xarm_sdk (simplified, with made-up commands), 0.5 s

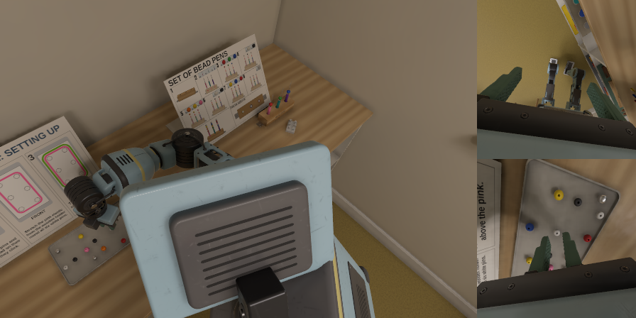R 561 -256 827, 0 -1 -100, -97 23 0, 22. L 340 135 1044, 0 0 -100, 0 -100 0, 110. Base. Camera 217 66 1741, -4 -55 -83, -100 -5 8
right.set_servo_cartesian([560.7, -256.1, 826.7, -179.9, -0.3, -103.3])
right.set_gripper_position(167)
left.set_servo_cartesian([339.7, 135.4, 1044.2, 180.0, 0.1, 0.0])
left.set_gripper_position(850)
base.move(0.0, 0.0, 0.0)

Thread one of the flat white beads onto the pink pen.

right.set_servo_cartesian([560.2, -256.0, 813.7, -179.7, -0.1, -103.3])
left.set_servo_cartesian([339.5, 135.4, 1044.3, 179.9, 0.1, 0.0])
